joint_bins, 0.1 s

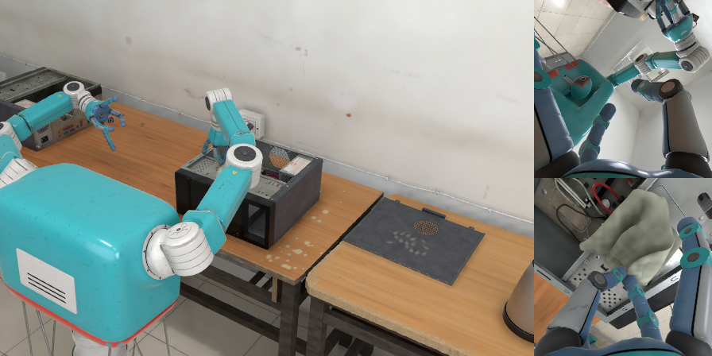R joints 103 16 -63 49 84 -96 -127, 582 1 199, 14 4 -99, -99 0 -14, 0, tips 0 -4 125, 75 0 122, 0 8 125, -75 0 122. L joints 48 76 -27 80 -21 90 13, 455 325 271, -13 -97 -20, 99 -13 0, 30, tips 0 22 123, 96 0 108, 0 -21 123, -96 0 108. Torso joints 324. Camera -761 -968 1137, 73 44 -52, 53 -85 3

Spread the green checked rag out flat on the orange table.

133 132 132 132 128 127 126 0 128 128 128 128 128 128 128 128 128 128 128 128 128 127 128 130 129 125 130 61 128 128 128 128 128 128 128 128 128 128 128 128 128
